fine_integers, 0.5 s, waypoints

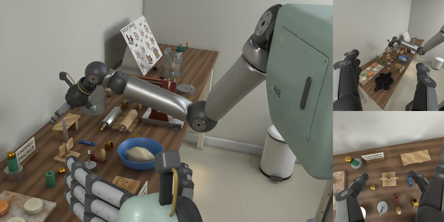R 681 -519 192, 56 -29 -78, -44 -90 2, 94, tips 0 -57 145, 23 102 129, 0 55 147, -23 103 129. L 439 224 504, 29 -95 -13, -95 -27 -11, 126, tips 0 76 145, 23 -74 147, 0 -74 147, -23 -74 147. Base. Camera 438 580 792, -10 -88 -47, -100 8 6
68125,-51940,19246,27430,-6165,9579,9395,0,-5695,14507,2303,10249,12932,0,5469,14672,-2303,10255,12927,43863,22373,50428,14833,-12383,14226,12610,0,7574,14486,2303,-7408,14653,0,-7408,14653,-2303,-7408,14653,0,0,0

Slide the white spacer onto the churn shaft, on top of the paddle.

67180,-48739,19222,27093,-7392,9233,8491,0,-5095,14507,2303,10258,12925,0,4869,14672,-2303,10258,12925,43870,22350,50421,14829,-12389,14234,12610,0,7576,14485,2303,-7410,14652,0,-7410,14652,-2303,-7410,14652,10,15,1
